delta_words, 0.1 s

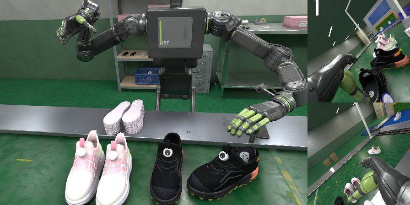R -283 119 795, 46 41 -79, -87 5 -49, 96, tips 15 -12 123, 21 106 124, 4 106 125, -13 107 122, -28 104 102. L 253 382 500, -52 81 -28, 72 59 37, 96, tips 15 17 120, 21 -111 121, 4 -113 122, -12 -112 118, -27 -107 101. Camera 513, -1 46 89, 100 3 0

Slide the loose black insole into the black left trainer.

R right 0 tipaway 0 L left 7 up 2 near 6 ccw 1 tipleft 1t500507496i500494496m500495496r500494496l499494496
